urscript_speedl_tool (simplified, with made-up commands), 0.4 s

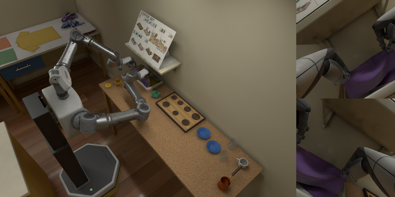R -18 1240 1401, 36 86 36, 69 -50 52, 0, tips 17 40 135, 18 54 135, 7 48 68, -12 47 61. L -141 1229 1524, 45 86 23, -71 50 -50, 0, tips 17 -41 133, 19 -57 134, 7 -49 68, -11 -47 60. Base. Camera 1360, -1 74 68, 100 1 0

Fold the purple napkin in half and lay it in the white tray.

right: speedl(in_tool([0.000, -0.014, 0.028, 0.00, 0.00, 0.00]), a=5)
right: rq_move(255)
right: set_thumb([0.000, 0.000, 0.000])
right: set_index([0.000, 0.000, 0.000])
right: set_middle([0.000, 0.000, 0.000])
right: set_ring([0.000, 0.000, 0.000])
left: speedl(in_tool([-0.004, -0.007, 0.042, -0.02, -0.01, 0.00]), a=5)
left: rq_move(255)
left: set_thumb([0.000, 0.000, 0.000])
left: set_index([0.000, 0.000, 0.000])
left: set_middle([0.000, 0.000, 0.000])
left: set_ring([0.000, 0.000, 0.000])
set_base([0.000, 0.000, 0.000])
